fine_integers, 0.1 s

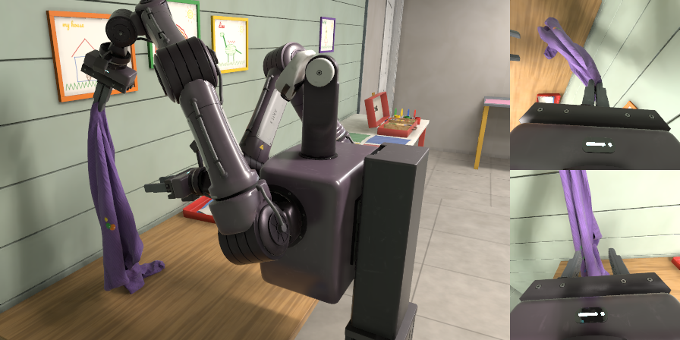R 466 57 1127, 97 9 -21, 10 -100 0, 50. L 592 107 1326, 51 2 -86, 78 42 47, 3. Base. Camera -260 780 1486, 49 -82 -31, -86 -52 0
46598,5684,112699,-23973,-1180,-19370,5023,59231,10694,132556,14360,22495,4148,257,0,0,0

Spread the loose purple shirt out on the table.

46576,5802,112550,-24082,-1226,-19287,5023,59212,10814,132693,15727,21583,4665,10,-4,-8,-1
